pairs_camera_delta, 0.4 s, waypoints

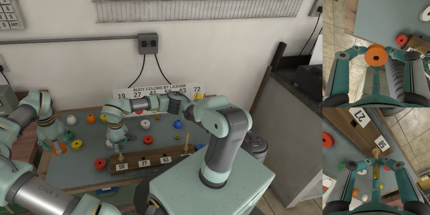R -194 189 933, -3 77 63, -85 31 -42, 5, tips 0 -11 145, 9 5 146, -9 5 145. L -419 167 822, -3 77 63, 45 -56 70, 48, tips 0 32 146, 27 -16 146, -28 -16 146. Base. Camera 890, 3 -77 -63

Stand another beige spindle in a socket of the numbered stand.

R: position x=+1 y=+0 z=+0 rotation rx=+0.0 ry=-0.4 rz=-0.4 grip=+1 thumb thumb_x=+0 thumb_y=-2 thumb_z=+0 index index_x=+2 index_y=+1 index_z=+0 middle middle_x=-2 middle_y=+1 middle_z=+0 | L: position x=+0 y=+0 z=+0 grip=-15 thumb thumb_x=+0 thumb_y=-20 thumb_z=-8 index index_x=-24 index_y=+14 index_z=-11 middle middle_x=+24 middle_y=+14 middle_z=-11 | base forward=+0 left=+0 turn_left=+0.0
